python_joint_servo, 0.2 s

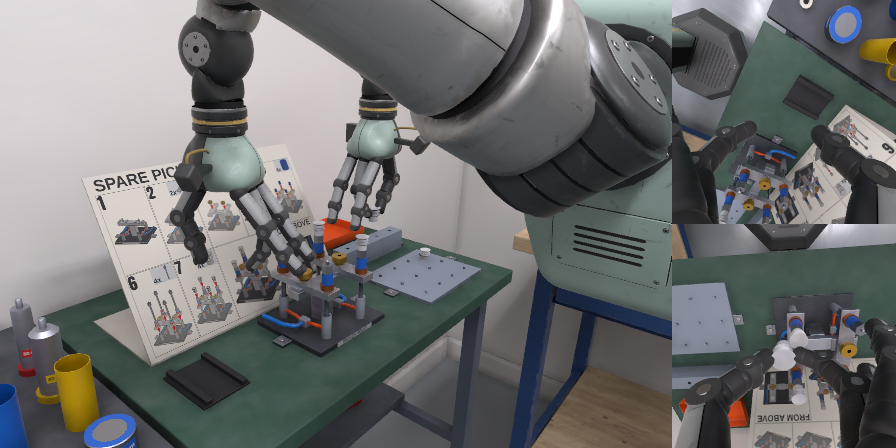R joints 123 17 -108 115 -70 25 96, 436 -37 211, 1 0 -100, -2 100 0, 14, tips 0 -17 144, 23 78 145, 0 15 145, -23 78 145. L joints 140 51 -129 128 -74 24 6, 423 272 223, 1 1 -100, 90 44 1, 50, tips 0 35 145, 23 -99 133, 0 -33 147, -23 -96 135. Torso joints 760. Base. Camera -47 613 463, 62 -71 -33, -75 -66 2
right.servo_j([2.146, 0.299, -1.890, 2.005, -1.216, 0.431, 1.674])
right.gripper.move(0.014)
right.move_thumb(0.000, -0.017, 0.144)
right.move_index(0.023, 0.078, 0.145)
right.move_middle(0.000, 0.015, 0.145)
right.move_ring(-0.023, 0.078, 0.145)
left.servo_j([2.446, 0.894, -2.247, 2.238, -1.298, 0.417, 0.106])
left.gripper.move(0.050)
left.move_thumb(0.000, 0.035, 0.145)
left.move_index(0.023, -0.099, 0.133)
left.move_middle(0.000, -0.033, 0.147)
left.move_ring(-0.023, -0.096, 0.135)
torso.move(0.760)
base.move(0.000, 0.000, 0.000)

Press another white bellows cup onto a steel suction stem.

right.servo_j([2.133, 0.164, -1.861, 1.895, -1.209, 0.456, 1.711])
right.gripper.move(0.000)
right.move_thumb(0.000, 0.005, 0.133)
right.move_middle(0.000, -0.019, 0.126)
left.servo_j([2.447, 0.895, -2.247, 2.238, -1.299, 0.418, 0.105])
left.move_index(0.023, -0.104, 0.128)
left.move_ring(-0.023, -0.100, 0.132)
